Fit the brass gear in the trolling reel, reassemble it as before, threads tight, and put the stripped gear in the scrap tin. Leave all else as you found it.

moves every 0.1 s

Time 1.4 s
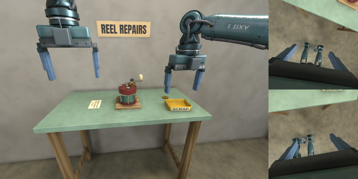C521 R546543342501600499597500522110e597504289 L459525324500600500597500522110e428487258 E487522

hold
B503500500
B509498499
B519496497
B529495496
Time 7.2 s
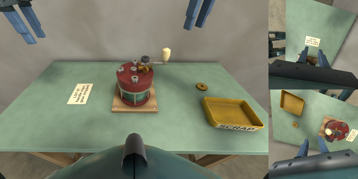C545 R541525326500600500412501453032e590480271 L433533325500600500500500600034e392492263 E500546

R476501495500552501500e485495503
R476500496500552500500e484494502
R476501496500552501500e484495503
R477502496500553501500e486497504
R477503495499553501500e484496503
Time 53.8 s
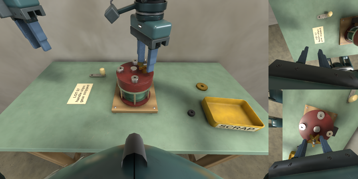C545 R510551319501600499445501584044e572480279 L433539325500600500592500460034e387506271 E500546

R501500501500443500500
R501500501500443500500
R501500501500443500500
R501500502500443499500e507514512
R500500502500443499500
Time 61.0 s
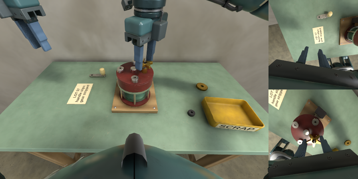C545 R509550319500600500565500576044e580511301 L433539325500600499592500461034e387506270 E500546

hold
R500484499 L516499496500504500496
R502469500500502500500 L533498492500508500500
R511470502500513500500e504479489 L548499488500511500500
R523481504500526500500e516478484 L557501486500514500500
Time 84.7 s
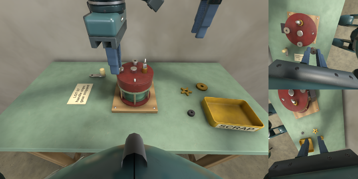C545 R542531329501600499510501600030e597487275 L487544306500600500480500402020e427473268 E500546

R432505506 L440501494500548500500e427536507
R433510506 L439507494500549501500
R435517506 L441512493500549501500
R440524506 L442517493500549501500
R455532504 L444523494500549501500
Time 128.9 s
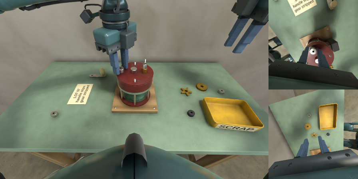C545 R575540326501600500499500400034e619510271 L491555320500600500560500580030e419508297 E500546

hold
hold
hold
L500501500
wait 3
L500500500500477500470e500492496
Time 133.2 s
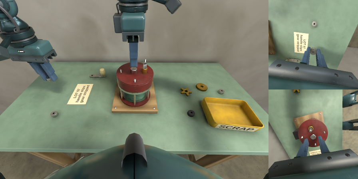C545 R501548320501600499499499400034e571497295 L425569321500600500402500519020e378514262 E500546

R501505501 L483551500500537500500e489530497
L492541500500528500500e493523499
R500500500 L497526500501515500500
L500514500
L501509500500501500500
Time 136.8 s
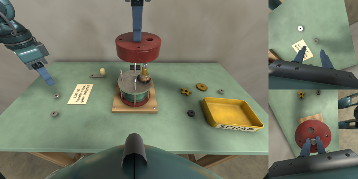C545 R505530323501600499499499400021e571491291 L426564321500600500427500569048e378516263 E500546

R543492531 L538453499500515501500e522470517
R548501535 L544459499499515500500
R549509535 L549464499499515500500
R548516535 L554470500500515500500
R547521534 L556475500500515500500e537476522
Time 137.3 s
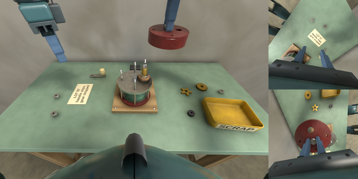C545 R530531342501600499499499400021e583498293 L451542321499600500450500587048e393501274 E500546

R544528531 L558481499500515499500e540478521
R540535528500499500500 L560485499500516499500e543483521
R536542526 L560489499500516500500e546487521
R530547522 L561493499500515500500e548490519
R523552517 L561497499500515499500e550494517
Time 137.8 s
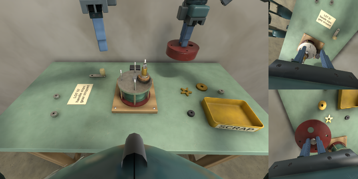C545 R550550356500600499500499400021e592510295 L480534320499600500475500597048e418491286 E500546

R517555512 L561502499500515499500e551498516
R511552508 L554508500500513500500e546502513
R505542504 L542515500501511500500
R501529501 L526517500501507499500
R499517500 L510513500
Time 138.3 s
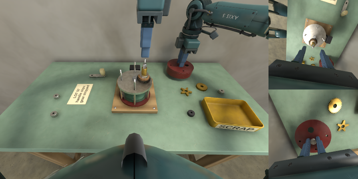C545 R556578360500600499500499400021e596521297 L510539320499600500501500600048e440493293 E500546

R500510500 L501508500
R500508499
R500505499
R500502500
hold
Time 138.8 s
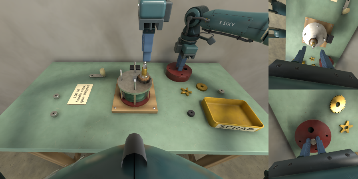C545 R557582360501600499500499400021e597523297 L510541320500600500501500600048e440493293 E500546

hold
L500511500
L500523501
L500529501
L500530500
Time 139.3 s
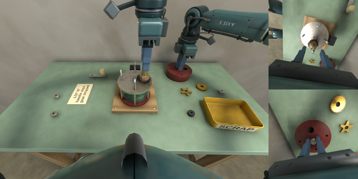C545 R557582360501600499500499400021e597523297 L510551320500600500501500600048e439496295 E500546

L500529500
L500526500
L500519500
L500512500
hold
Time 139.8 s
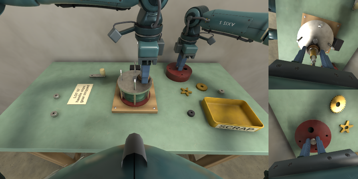C545 R557582360501600499500499400021e597523297 L510562320500600500501500600048e438501298 E500546

hold
hold
hold
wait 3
R500500500500500500537 L499500501499500500460
L499500501499500500460e501497498
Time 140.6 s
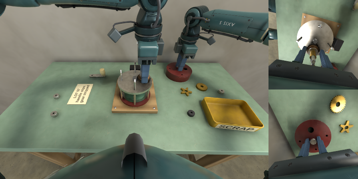C545 R557582360501600499500499400030e597523297 L510562320500600499501501600042e438501298 E500546

Re498496500 L500500500500500500460e501497498
L501499500501500500462
L500500500
hold
hold
hold
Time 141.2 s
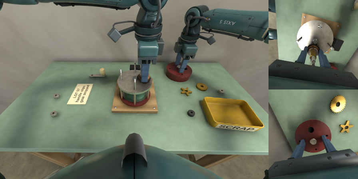C545 R557581360501600499500499400058e597522297 L510562320500600500501500600037e438500298 E500546

L500493500
L500482500
L500473500
L500468500
L500467500
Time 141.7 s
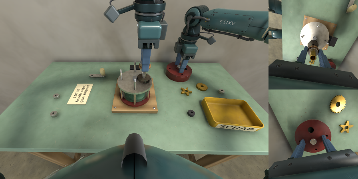C545 R557581360501600499500499400058e597522297 L510549320500600500501500600037e439497296 E500546

L500467500
R500494500 L496466499
R500482500 L490464496
R497465498 L479467492e485486488
R493448495 L468474488e472488486
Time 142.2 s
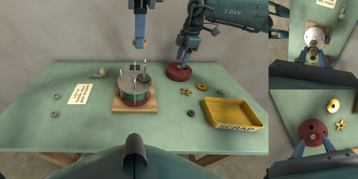C545 R556571360501600499500499400058e596518297 L503531318500600500501500600037e436491291 E500546

R487440489 L460483485e463493487
R478441481 L456491484e459499487
R468449474 L456500484e458504486
R462458467 L457506484e458507485
R456466462 L457512485e458511485
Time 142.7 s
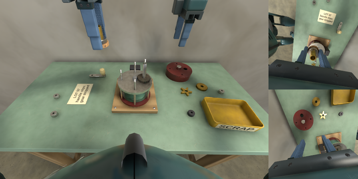C545 R542544348501600500500500400058e591504293 L482529310500600500501500600037e413491282 E500546

R453475460 L459517486e460515485
R451484458 L462523486e462518485
R450492457499501500500 L464528487e465520485
R454501461 L467531488e468522485
R462510468 L471535490e471523486
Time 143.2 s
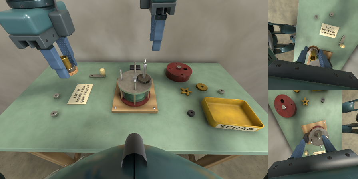C545 R514537324502600499499499400058e581495292 L459545302500600500501500600037e393501274 E500546

R476513479 L476538492e475524488
R490511491 L479540492e479524489
R498508499 L482543493e482524490
L486544495e486522492
L490545497
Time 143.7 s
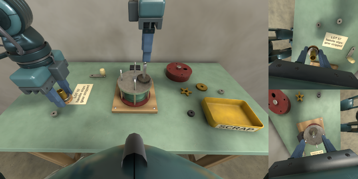C545 R510542320501600499499499400058e579495292 L449568298500600500501500600037e381514268 E500546

L493545497
L495541498
L497533499
L499524500
L500515500
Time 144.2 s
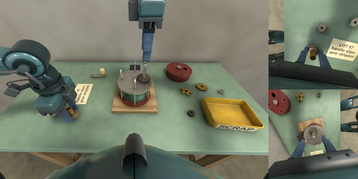C545 R510542320501600499499499400058e579495292 L448587297500600500501500600037e378523268 E500546

L500510500
L500508500
L500506500
Le502497501
hold
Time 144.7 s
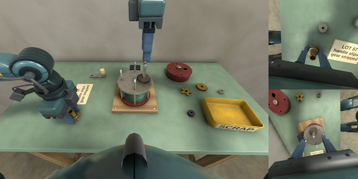C545 R510542320501600499499499400058e579496292 L448590297500600500501500600037e379524269 E500546

hold
hold
R500513499
R500526499
R500533500
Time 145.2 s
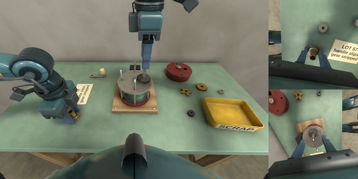C545 R510549320501600499499499400058e579498294 L448590297500600500501500600037e379524269 E500546

R500534500
R500533500
R501530500
R500521500
R500512500
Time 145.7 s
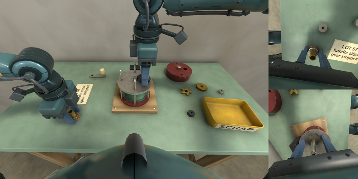C545 R510564320501600499499499400058e581504297 L448590297500600500501500600037e379524269 E500546

R500505500
hold
R500500500
hold
R500500500501500500460 L500500500500500500511
R500500500501500500460
R500500500500500500460
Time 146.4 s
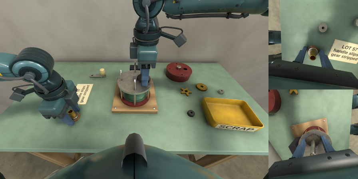C545 R510565320501600500499500400048e581505297 L448590297500600500501500600048e379524269 E500546

R500500500500500500460
R500500500500500500490
R500500500500500500490
R500497500500500500490
R500486500
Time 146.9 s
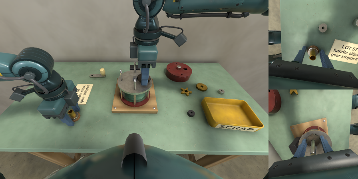C545 R510564320501600500499500400046e581505297 L448590297500600500501500600048e379524269 E500546

R500473500e498487493
R500466500e497485492
R499464500e496486493 L500498500
R500464500e496487493 L500489500
R502463499500499500500e497487492 L500478500
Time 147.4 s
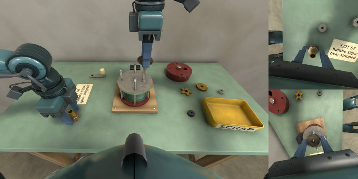C545 R510545320501600500499500400046e580497293 L448587297500600500501500600048e379523268 E500546

R511460497500494500500e504488490 L500472500
R523458494500488500500e514490487 L500471500500501500500
R540465489499481500500e530497484 L500479500499504500500
R553475485499476500500e542500478 L499489501500506500500
R560486484500474500500e548503472 L500499501500505500500
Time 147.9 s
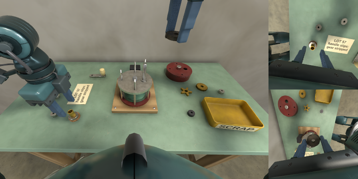C545 R530527315500600499531499405046e592494285 L447576297500600500507500600048e378519266 E500546

R563496483500474499500e549506467 L500505500
R563505482499474499500e548512465 L500505500
R561512483499474499500e546519465
R559521484500474500500e544529468
R557529484500474500500e541538469
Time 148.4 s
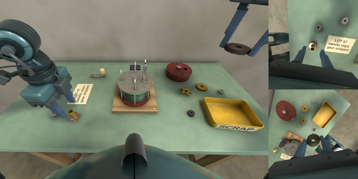C545 R563533306500600500573500431046e618503267 L447577297500600500508500600048e378520267 E500546

R552538486499474499500e535542471
R546545488499474499500e529542470
R536552490500474499500
R527556492500474500500
R516553495500479500500
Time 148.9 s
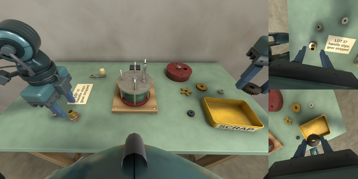C545 R584560300500600499596500474046e633526250 L447577297500600500508500600048e378520267 E500546

R508546498500484500500
R503531499500491499500
R500516500
R499506500500500500500
R500501500
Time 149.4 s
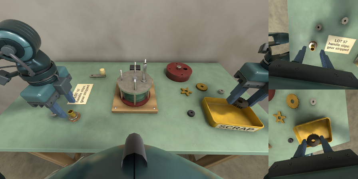C545 R585572299501600499599499485046e635532246 L447577297500600500508500600048e379520267 E500546

hold
hold
R501515500 L501511499
R501530501 L502521498
R501536501 L501525499
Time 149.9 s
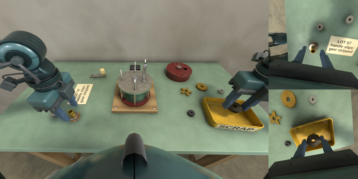C545 R585580300500600499599499484046e635534245 L448583297500600500508500600048e378522267 E500546

R500533500 L500523500
R500523500 L500518500
R500512500 L500511500
R500504500 L500505500
R500501500
